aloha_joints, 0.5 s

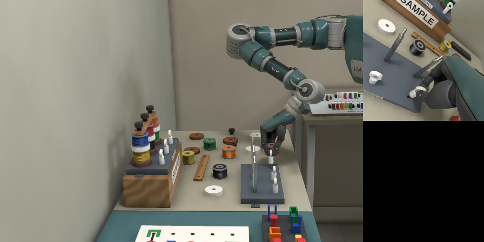R joints 91 23 -119 127 49 -100 147, 415 -55 74, 5 -2 -100, 80 -59 5, 0, tips 15 42 124, 16 56 125, 7 45 66, -10 42 59, -21 41 53. Torso joints 699. Base. Camera 1220 1091 620, -38 -87 -30, -91 42 -6
[1.592, 0.406, -2.083, 2.225, 0.860, -1.741, 2.565, 0.00, 0.015, 0.042, 0.124, 0.016, 0.056, 0.125, 0.007, 0.045, 0.066, -0.010, 0.042, 0.059, -0.021, 0.041, 0.053, 0.699, 0.000, 0.000, 0.000]

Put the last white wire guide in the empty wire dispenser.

[1.571, 0.379, -2.069, 2.190, 0.899, -1.773, 2.589, 0.00, 0.016, 0.048, 0.123, 0.017, 0.051, 0.123, 0.007, 0.045, 0.065, -0.011, 0.042, 0.058, -0.021, 0.041, 0.053, 0.699, 0.000, 0.000, 0.000]
